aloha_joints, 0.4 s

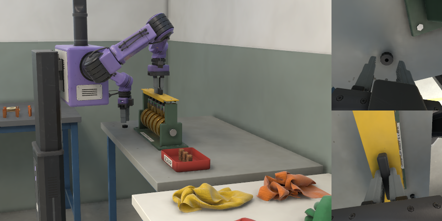R joints 126 15 65 103 -33 -85 13, 419 10 1054, 0 0 -100, -100 7 0, 15. L joints 127 84 27 134 -83 -81 40, 340 312 864, 0 0 -100, -56 -83 0, 44. Torso joints 780. Base. Camera -384 -2103 1356, 36 92 -17, 93 -37 0
[2.210, 1.460, 0.480, 2.331, -1.442, -1.421, 0.698, 0.46, 2.200, 0.257, 1.142, 1.790, -0.571, -1.481, 0.227, 0.16, 0.780, 0.000, 0.000, 0.000]

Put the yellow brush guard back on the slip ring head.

[2.210, 1.460, 0.479, 2.331, -1.442, -1.421, 0.698, 0.46, 2.185, 0.251, 1.131, 1.793, -0.596, -1.456, 0.224, 0.00, 0.780, 0.000, 0.000, 0.000]
